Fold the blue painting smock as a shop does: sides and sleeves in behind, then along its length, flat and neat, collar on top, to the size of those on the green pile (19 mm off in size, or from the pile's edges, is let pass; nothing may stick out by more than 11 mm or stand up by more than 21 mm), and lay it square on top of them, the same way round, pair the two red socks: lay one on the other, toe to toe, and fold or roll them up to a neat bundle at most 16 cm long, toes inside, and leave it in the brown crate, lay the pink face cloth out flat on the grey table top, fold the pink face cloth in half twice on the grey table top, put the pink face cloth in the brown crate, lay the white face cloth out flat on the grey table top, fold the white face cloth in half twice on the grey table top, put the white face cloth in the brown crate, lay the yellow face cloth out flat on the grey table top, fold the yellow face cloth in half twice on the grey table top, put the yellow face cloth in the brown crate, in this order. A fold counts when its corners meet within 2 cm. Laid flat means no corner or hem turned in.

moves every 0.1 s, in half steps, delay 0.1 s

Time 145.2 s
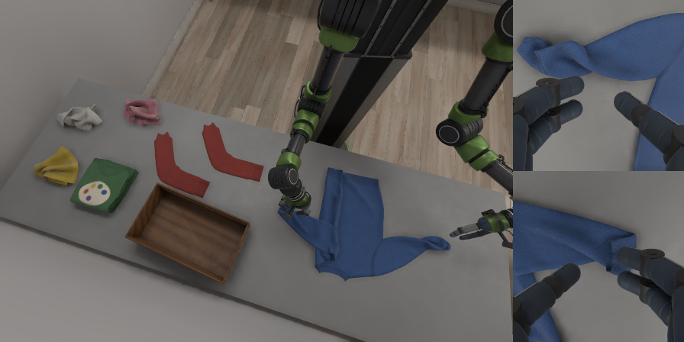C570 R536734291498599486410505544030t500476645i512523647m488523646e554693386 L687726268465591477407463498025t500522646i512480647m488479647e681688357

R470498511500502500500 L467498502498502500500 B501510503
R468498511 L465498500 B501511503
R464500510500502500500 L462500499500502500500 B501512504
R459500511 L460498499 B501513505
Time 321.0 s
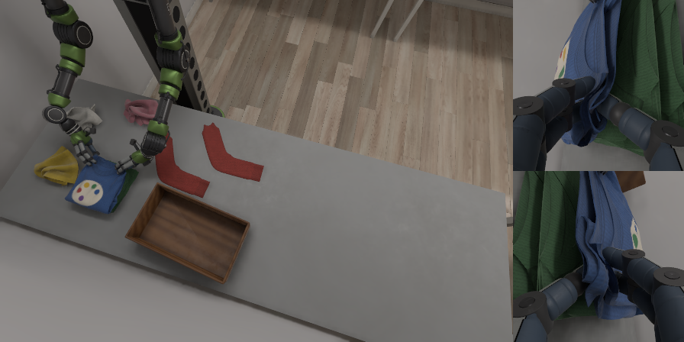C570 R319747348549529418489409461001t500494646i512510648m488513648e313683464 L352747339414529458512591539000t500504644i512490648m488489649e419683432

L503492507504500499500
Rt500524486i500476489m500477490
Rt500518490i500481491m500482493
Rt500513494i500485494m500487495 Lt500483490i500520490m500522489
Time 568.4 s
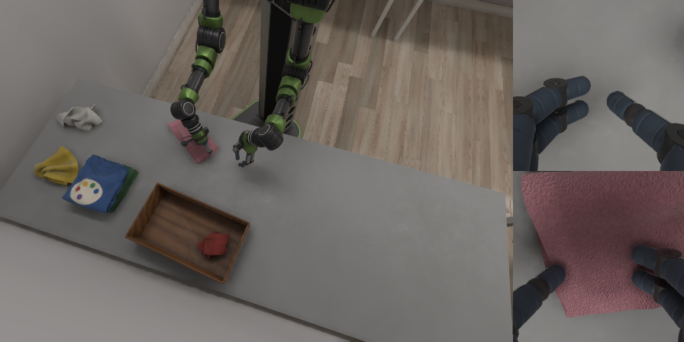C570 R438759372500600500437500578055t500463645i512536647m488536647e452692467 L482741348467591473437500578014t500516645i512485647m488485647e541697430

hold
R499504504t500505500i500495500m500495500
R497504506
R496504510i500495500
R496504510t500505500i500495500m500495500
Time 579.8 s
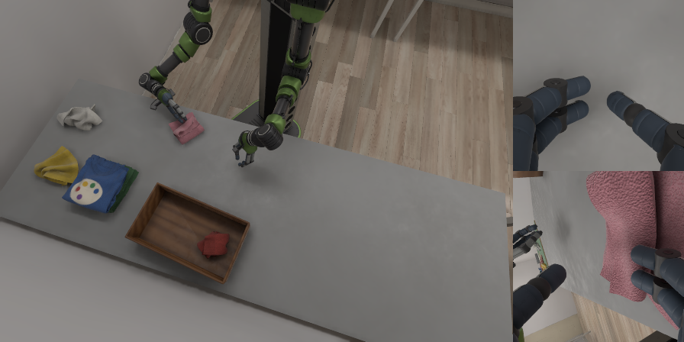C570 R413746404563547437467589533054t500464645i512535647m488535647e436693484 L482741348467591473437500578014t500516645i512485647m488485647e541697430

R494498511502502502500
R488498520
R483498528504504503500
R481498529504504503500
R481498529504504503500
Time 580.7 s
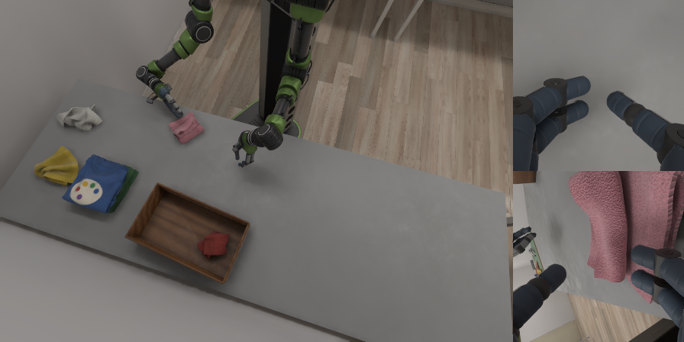C570 R407746412559550437466586537054t500464645i512535647m488535647e438694487 L482741348467591473437500578014t500516645i512485647m488485647e541697430

R480496531505502505500
R480496531505504505500
R481492529507504507500
R483480526514504513500
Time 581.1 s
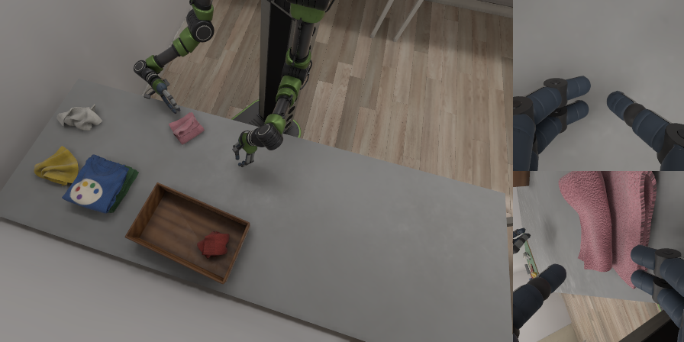C570 R403746417556554437464584540054t500464645i512535647m488535647e438695489 L482741348467591473437500578014t500516645i512485647m488485647e541697430

R488464520523504518500
R491452517528506523500
R492450513528506523500
R496464510520504516500
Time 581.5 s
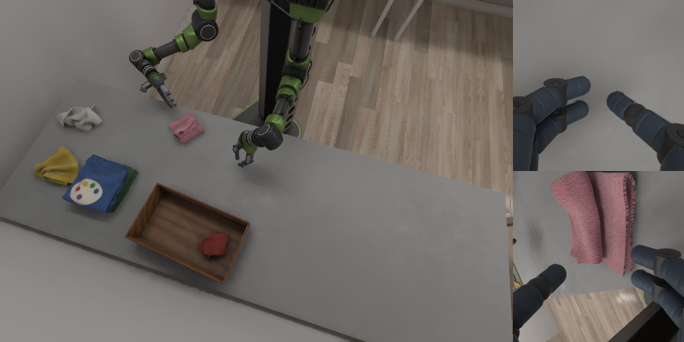C570 R400741421548567443457575551054t500464645i512535647m488535647e444696492 L482741348467591473437500578014t500516645i512485647m488485647e541697430

R499482506509502508500
hold
hold
hold
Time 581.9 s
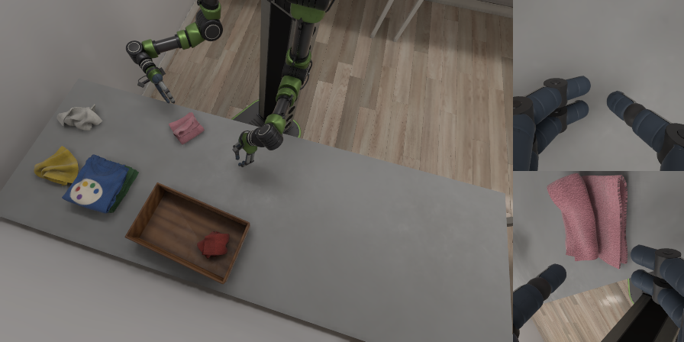C570 R399737423542575448453567558054t500464645i512535647m488535647e447697493 L482741348467591473437500578014t500516645i512485647m488485647e541697430

R513500486509500508500t500496500i500504500m500504500
R525500472518500515500t500487500i500513500m500513500
R533500461523500520500t500480500i500521500m500521500
R535500459525500521500t500481500i500519500m500519500
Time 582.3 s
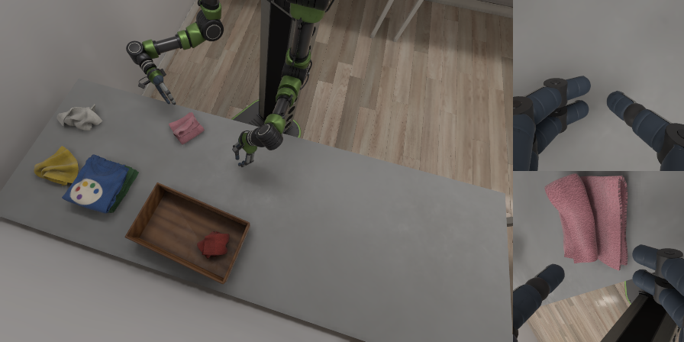C570 R401737420538580453450560562068t500457646i512542647m488542647e450697493 L482741348467591473437500578014t500516645i512485647m488485647e541697430

R536502457525500521500
R535502459525500521500
R535506461523500520500
R533510461523500518500
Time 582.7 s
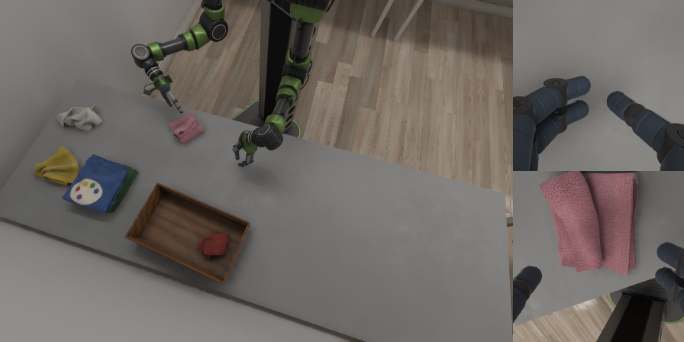C570 R407738413528590465443545569098t500442646i512557647m488557647e453698493 L482741348467591473437500578014t500516645i512485647m488485647e541697430

R533514463521500518500i500501500
R533514463521500518500
R533514463519500518500
R533514463519500518500
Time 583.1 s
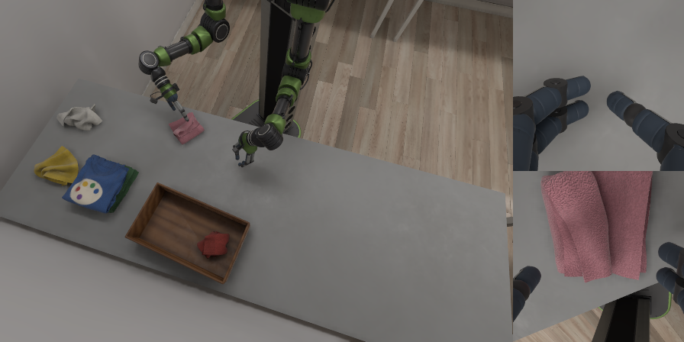C570 R412741407517596479439527575099t500441646i512558647m488557647e454698491 L482741348467591473437500578014t500516645i512485647m488485647e541697430

R535514463521500518500
R532516465522500516500
R524522476516502513500
R515528486509500508500
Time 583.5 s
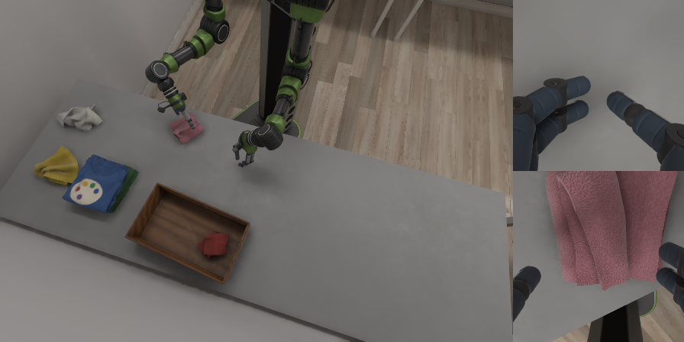C570 R418744399505600494437508577099t500441646i512558647m488557647e453697487 L482741348467591473437500578014t500516645i512485647m488485647e541697430

R507534495505500505500
R505534497505500505500
R505536497505500505500
R505532497505500505500
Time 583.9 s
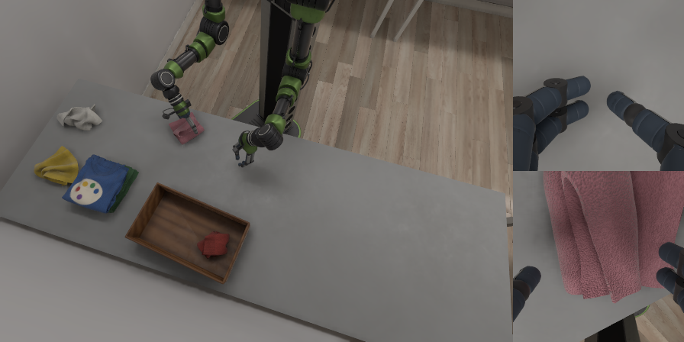C570 R420749398502600498437503578099t500441646i512558647m488557647e454697486 L482741348467591473437500578014t500516645i512485647m488485647e541697430

R502522498
hold
hold
hold
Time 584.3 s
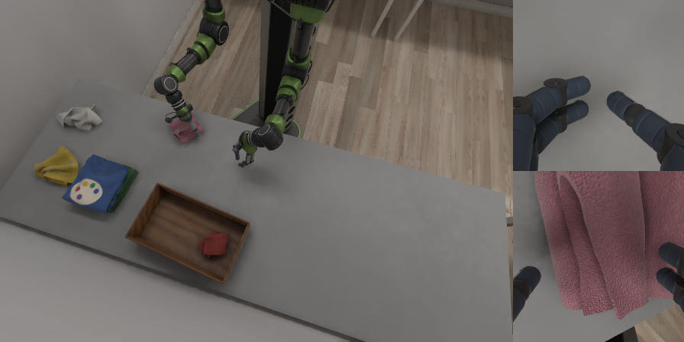C570 R420754397500600500437500578099t500441646i512558647m488557647e453697485 L482741348467591473437500578014t500516645i512485647m488485647e541697430

R499500508
R494500513
R491502519
R491502519
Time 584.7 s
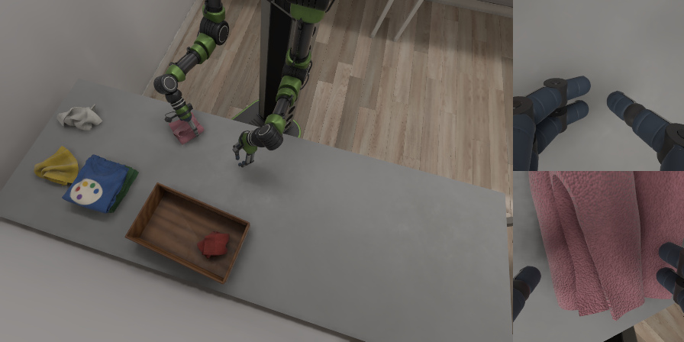C570 R419754399500600500437500578099t500441646i512558647m488557647e454697486 L482741348467591473437500578014t500516645i512485647m488485647e541697430

R491502519
R489502518
R489502518
R489502518
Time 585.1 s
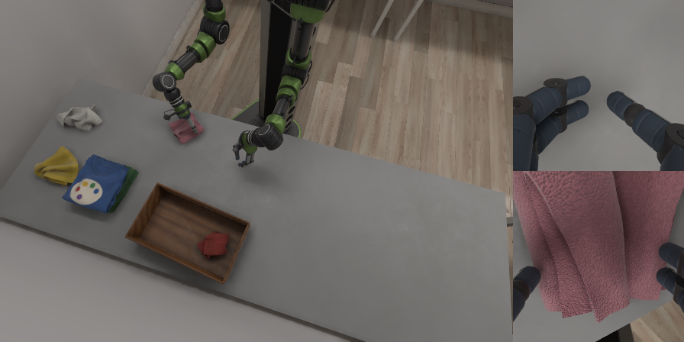C570 R417755402500600500437500578099t500441646i512558647m488557647e454697487 L482741348467591473437500578014t500516645i512485647m488485647e541697430

R489500518
R487500518
R487502516
R489502516
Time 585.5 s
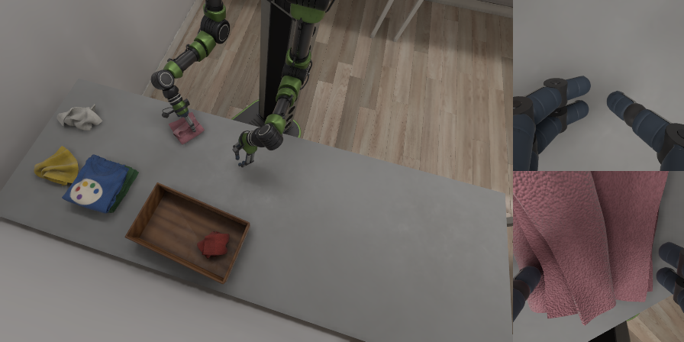C570 R415755405500600500437500578099t500441646i512558647m488557647e454697488 L482741348467591473437500578014t500516645i512485647m488485647e541697430

R489502516
R489500518
R489500516
R489500516
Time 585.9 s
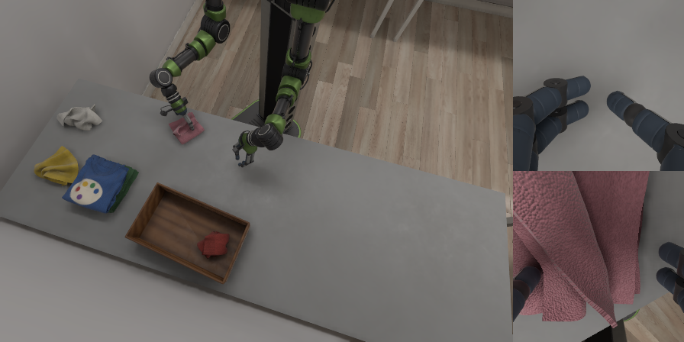C570 R413755407500600500437500578099t500441646i512558647m488557647e454697489 L482741348467591473437500578014t500516645i512485647m488485647e541697430

R489500516
R489500516
R489500516
R489500516
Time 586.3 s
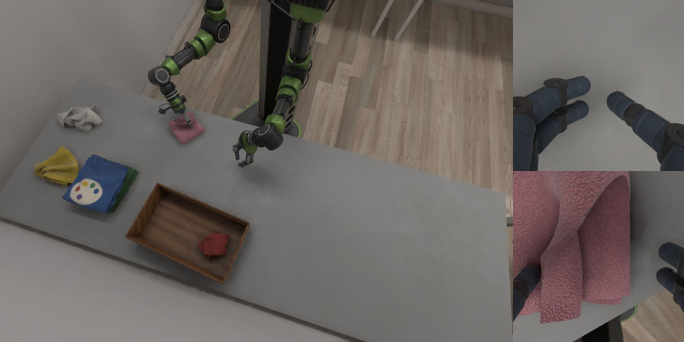C570 R410756410500600500437500578099t500441646i512558647m488557647e455698490 L482741348467591473437500578014t500516645i512485647m488485647e541697430

R489500516
R489500516
hold
hold
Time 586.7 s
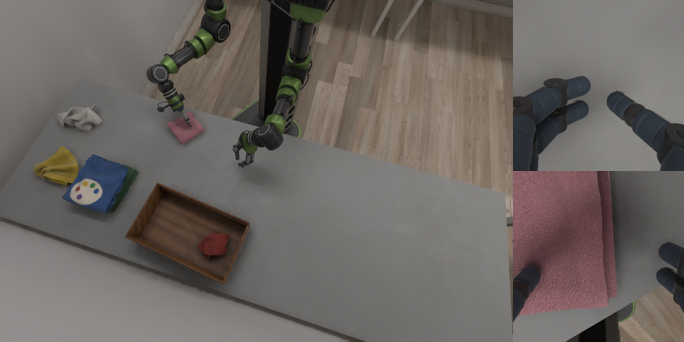C570 R408756413500600500437500578100t500441646i512558647m488557647e455698491 L482741348467591473437500578014t500516645i512485647m488485647e541697430

hold
hold
R500488502
R498478502
R498470500
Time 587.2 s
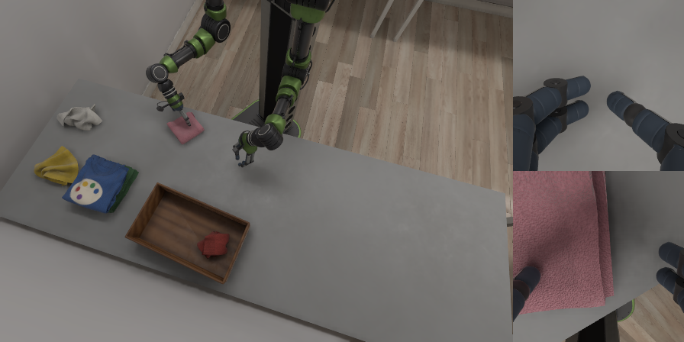C570 R408755413500600500437500578100t500441646i512558647m488557647e455698491 L482741348467591473437500578014t500516645i512485647m488485647e541697430

R498468498
R495466491
R491466484
R487466480
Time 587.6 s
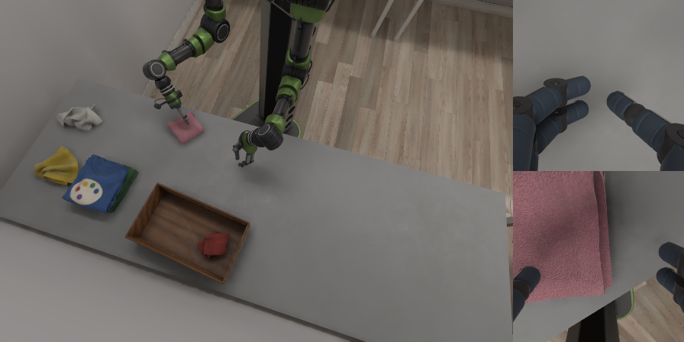C570 R407749412500600500437500578100t500441646i512558647m488557647e454698490 L482741348467591473437500578014t500516645i512485647m488485647e541697430

R487466480
R487464480
R489466482
R492476486
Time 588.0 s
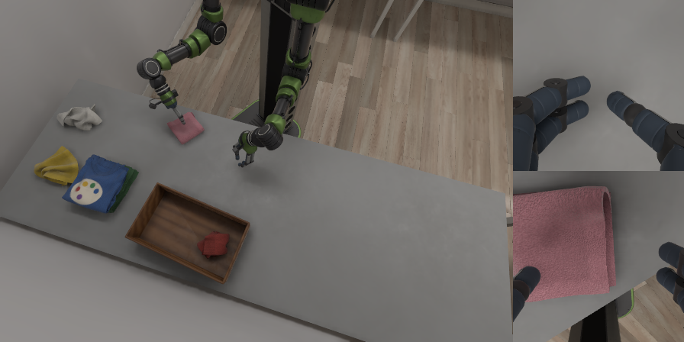C570 R405743408500600500437500578100t500441646i512558647m488557647e451697487 L482741348467591473437500578014t500516645i512485647m488485647e541697430

hold
hold
hold
B500499501
B499491510
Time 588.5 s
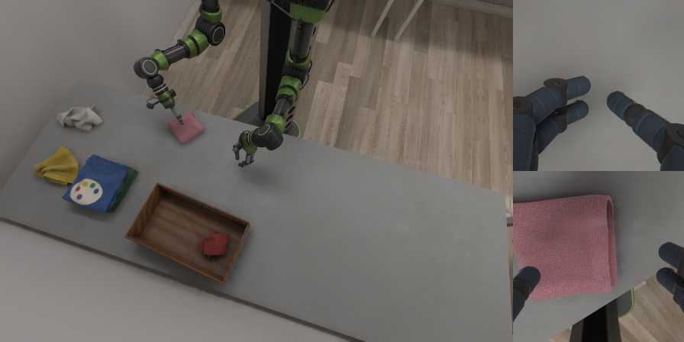C570 R404741407500600500437500578100t500441646i512558647m488557647e449696485 L482741348467591473437500578014t500516645i512485647m488485647e541697430

B498477527
B498462544
B498452555
B498447560
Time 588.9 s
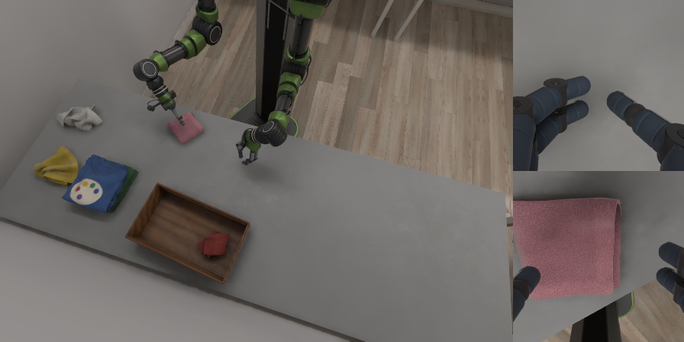C570 R404741405500600500430500571100t500441646i512558647m488557647e439696488 L488742354470591470430500571014t500516645i512485647m488485647e536697445

B498449558
B498458549
B499472534
B500487515
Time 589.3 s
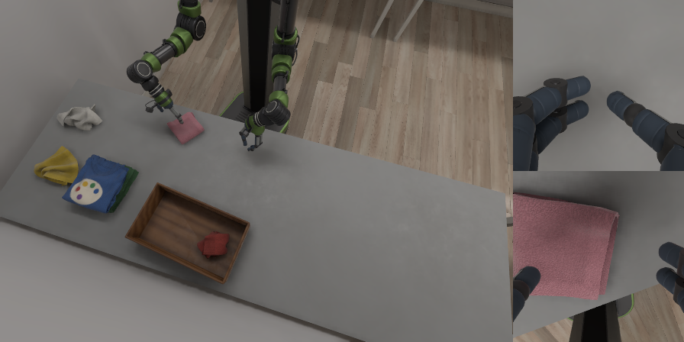C570 R401741405500600500420501560100t500441646i512558647m488557647e427696491 L491741367475591466420501560014t500516645i512485647m488485647e529697460

hold
hold
hold
hold
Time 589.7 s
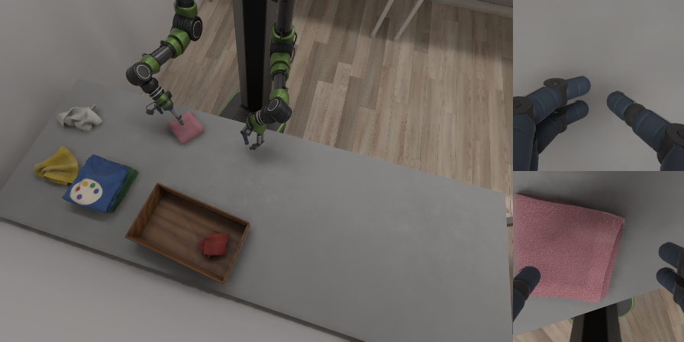C570 R402741403500600500418500558100t500441646i512558647m488557647e424696491 L493742367475591465418500558014t500516645i512485647m488485647e527697462

hold
hold
hold
hold
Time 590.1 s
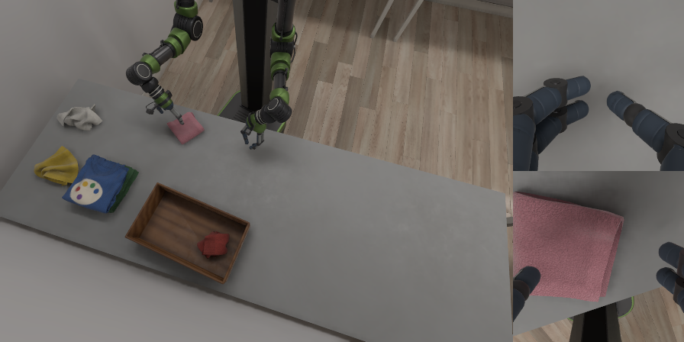C570 R401741403500600500418500558100t500441646i512558647m488557647e424696491 L493741368476591465418500558014t500516645i512485647m488485647e527697463

R504496511495488507500t500503500i500498500m500497500 L489498504502498500500t500504500i500497500m500497500
R504494523489474514500t500505500i500496500m500495500 L474498510504496499500t500512500i500488500m500488500
R506494534485466518500 L461496514507494497500t500520500i500480500m500480500
R504494533485464518500t500505500i500496500m500495500 L459496513507492497500t500525500i500474500m500474500
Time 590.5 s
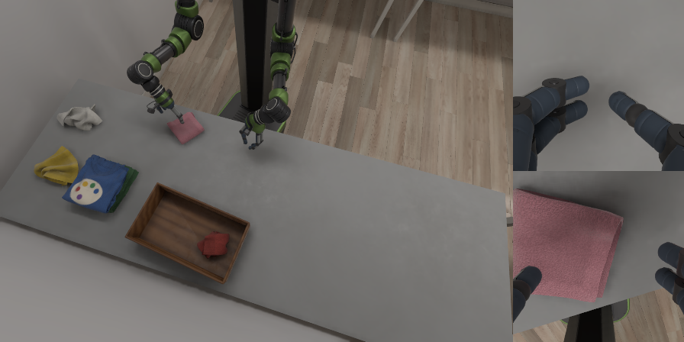C570 R402741405496600497415499552096t500443646i512556647m488555647e425697493 L491741368476591466418500557020t500520645i512482647m488482647e528697463

R506494534485464518500t500504500i500496500 L459496511507492497500t500523500i500476500m500476500
R505494531484464520500t500501500i500501500m500500499 L461496512507494497500
R507494532484464520500t500505500i500496500m500496500 L461496512507494497500t500508500
R504494533484462520500t500501500i500498500m500499500 L459496511506494499500
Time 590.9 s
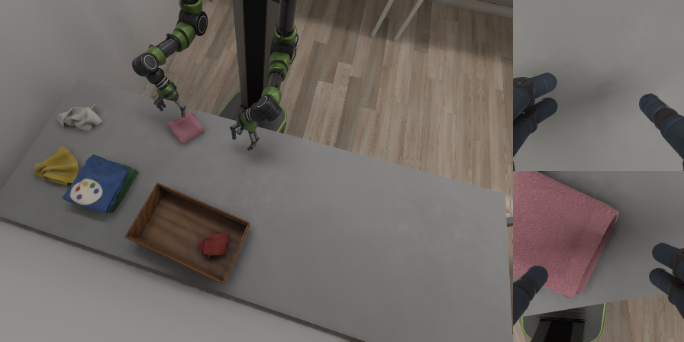C570 R402740410487598485406493532087t500448646i512552647m488551647e429698501 L484741370480593469415499553074t500546646i512455647m488455647e529697462

R504494533484462520500t500505500i500497500m500496500 L459498511506494499500
R504494533485464518500t500499500m500501500 L459498511506494499500
R504494533485464518500m500501500 L461498512507494497500
R504494533484464520500m500501500 L461496512507492497500
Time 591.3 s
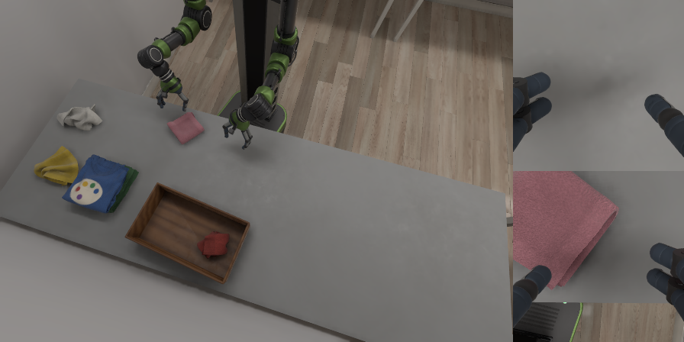C570 R403739415481594471402483511082t500451646i512550647m488549646e433698510 L476741372482594472413498550079t500549646i512452647m488452647e530698459

R504494533484464520500 L461496512507492497500
R506496534486464520500 L461496512506492499500
R511502532488468524500 L461500514506494499500
R515508531491470529500 L461502514506494499500
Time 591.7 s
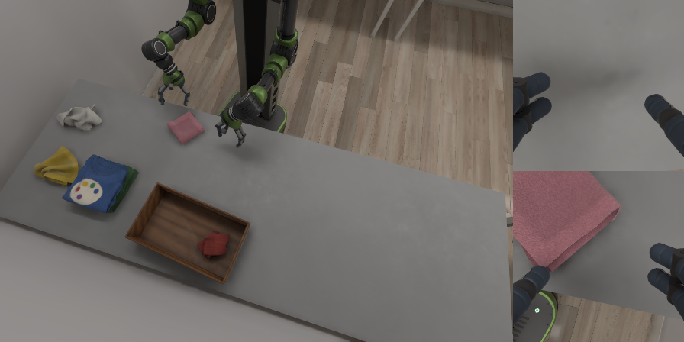C570 R403738421478588458405472491084t500449646i512550647m488550646e438698519 L469740374486596476411498545079t500549646i512452647m488452647e530698457

R519510532493472531500 L459502513506492499500
R521510532492474533500 L461500514506492499500
R521512532492474533500 L461502514504492501500
R521512532492474533500 L461502516504492501500
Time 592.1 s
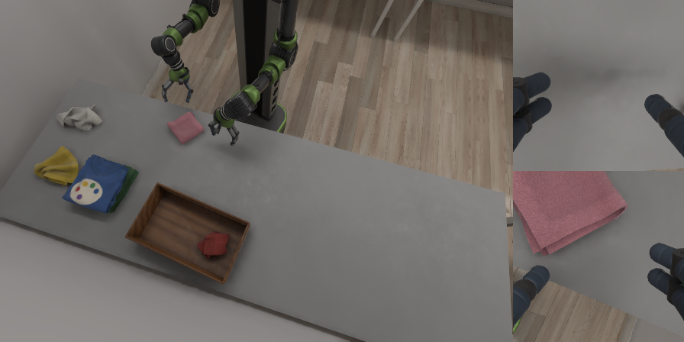C570 R406739426471581449414454477084t500449646i512550647m488550646e442695529 L462741376488597479409497541079t500549646i512452647m488452647e529698454

R521512532494474534500 L461502516504492499500
R521514532494474534500 L461500514506492499500
R521514532492472533500 L461502514506492499500
R521514532492472533500 L461502514506492499500
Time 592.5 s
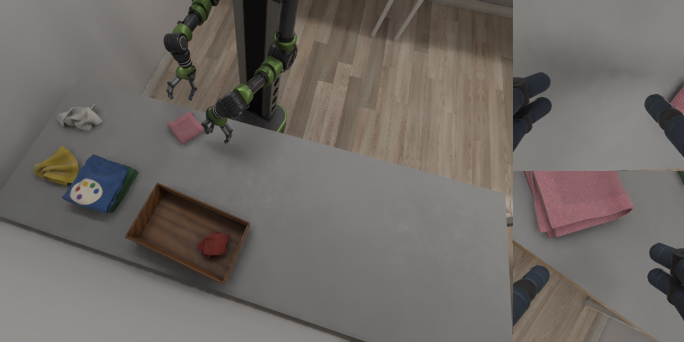C570 R409742431464571440431436466084t500449646i512550647m488550646e443692541 L455741378489598481407497536079t500549646i512452647m488452647e527698451

R521512532492472533500 L461502514506492499500
R521512532493474531500 L461502514506492499500
R521512532493474531500 L461502514506492501500
R521514532492474533500 L461502514504492501500
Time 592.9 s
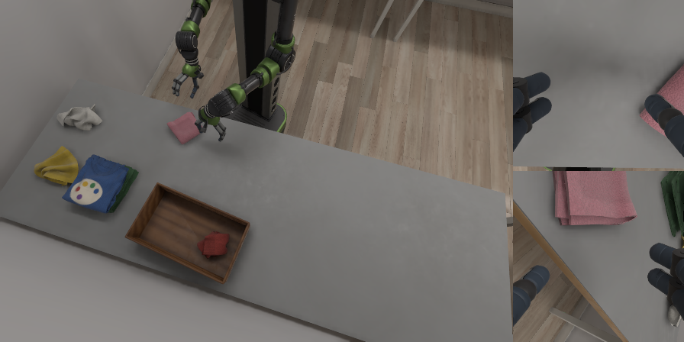C570 R413744436462560430452422459084t500449646i512550647m488550646e440687553 L448742380491598485405496531079t500549646i512452647m488452647e525698448

R521514532492474533500 L461502512504492499500
R519516530493474531500 L461504514506492499500
R517522519490474523500 L453506516507490497500
R517530509487476514500 L446512519509488497500
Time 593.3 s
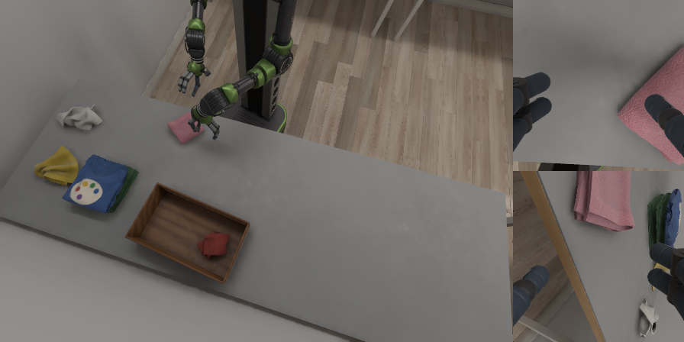C570 R417747442463548420478412457084t500449646i512550647m488550646e431681563 L439743383493599488403496526079t500549646i512452647m488452647e521698445

R516536501486478508500 L439514522509488495500
R516538499487478504500 L437516522511488496500
R515540496487478504500 L437516522511488496500
R514540498487478504500 L439516522509488495500
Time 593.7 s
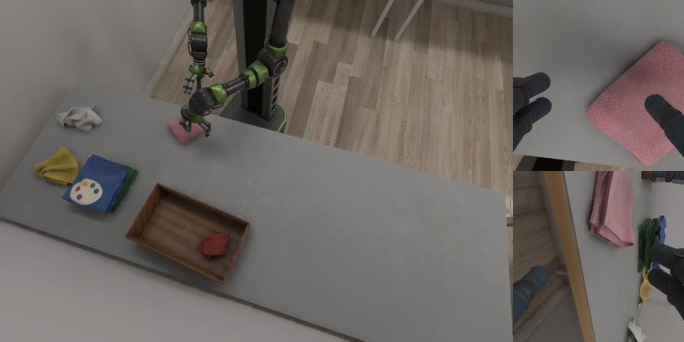C570 R419752442472540413487409462084t500449646i512550647m488550646e432680564 L430745386496600493402498519079t500549646i512452647m488452647e516697441

R517538497487478504500 L439514522509488497500
R515536496487478504500 L442514520509488497500
R510526490 L457514515
R503518480496492501500 L476516508
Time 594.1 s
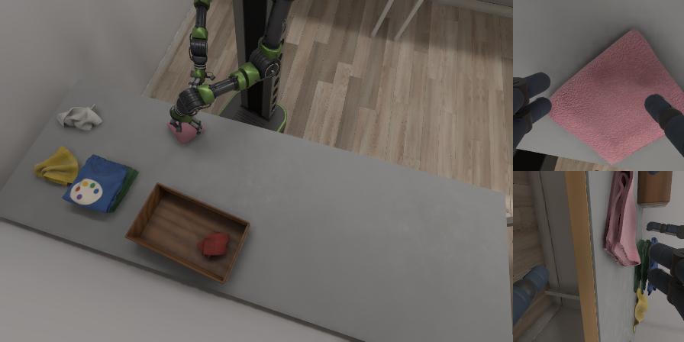C570 R422760441484532406495405469084t500449646i512550647m488550646e439682561 L417749390500600499401500510079t500549646i512452647m488452647e506695436

R501510472 L491516505
R499508471 L495516503
R499508469 L495514503500500500500
R499508473 L495514503
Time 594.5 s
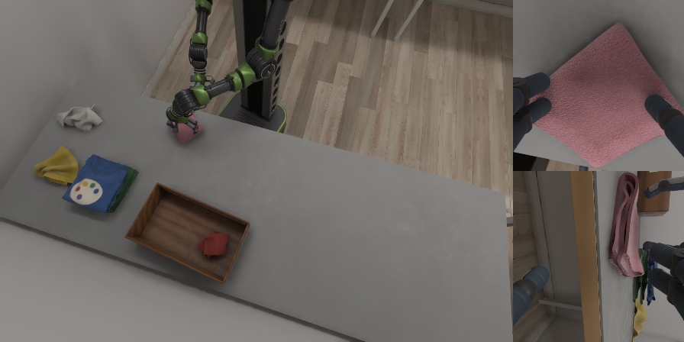C570 R422762437486531406496405470084t500449646i512550647m488550646e440684558 L415751391500600500400500510079t500549646i512452647m488452647e505695436

R499504482
L500504502
R502500498
hold
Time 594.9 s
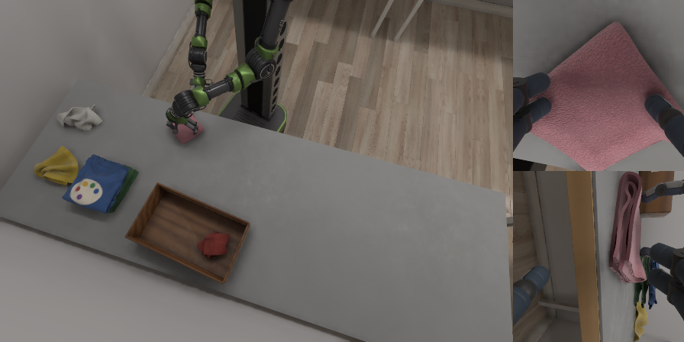C570 R421763433486531406496405469084t500449646i512550647m488550646e439686554 L414753391500600500400500510079t500549646i512452647m488452647e505695436

hold
hold
hold
L492500509
L487502516
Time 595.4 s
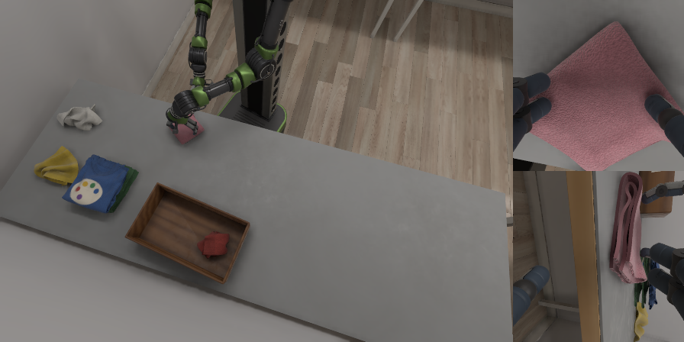C570 R422763433486531406496405469084t500449646i512550647m488550646e439686554 L414753391500600500400500510079t500549646i512452647m488452647e505695436

L487506516
L494508509
L499510504
L502510500
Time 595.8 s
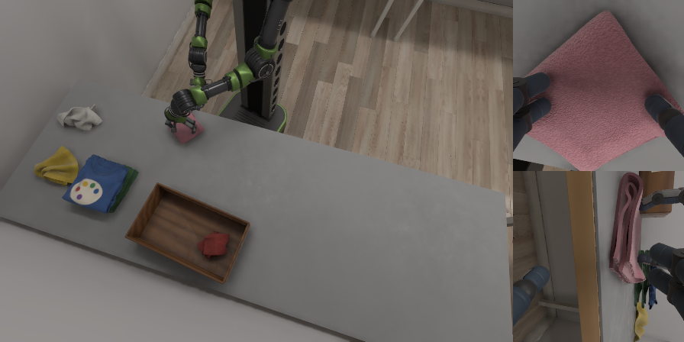C570 R422763433486531406496405469084t500449646i512550647m488550646e439686554 L412755394500600500400500510080t500549646i512452647m488452647e504695436

L502512500
L502510500
hold
hold
